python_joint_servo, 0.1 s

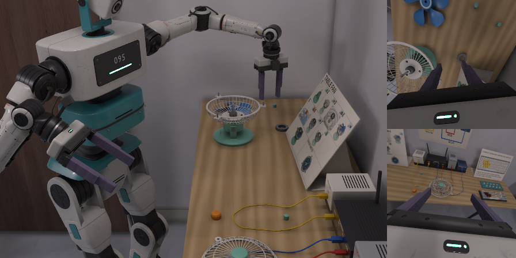R joints -9 47 38 140 -108 80 -4, 432 -326 321, 77 31 -55, 42 -90 9, 128. L joints -24 92 15 79 -86 82 133, 361 621 157, -1 -1 -100, 59 81 -1, 62. Torso joints 388. Base. Camera 1150 -987 917, -53 72 -45, 82 57 -5
right.servo_j([-0.154, 0.816, 0.672, 2.447, -1.886, 1.404, -0.066])
right.gripper.move(0.128)
left.servo_j([-0.415, 1.609, 0.255, 1.384, -1.501, 1.430, 2.328])
left.gripper.move(0.062)
torso.move(0.388)
base.move(0.000, 0.000, 0.000)

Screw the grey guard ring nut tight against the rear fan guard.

right.servo_j([-0.155, 0.814, 0.670, 2.447, -1.888, 1.403, -0.067])
left.servo_j([-0.725, 1.814, 0.236, 1.244, -1.208, 1.170, 2.391])
left.gripper.move(0.065)
torso.move(0.389)
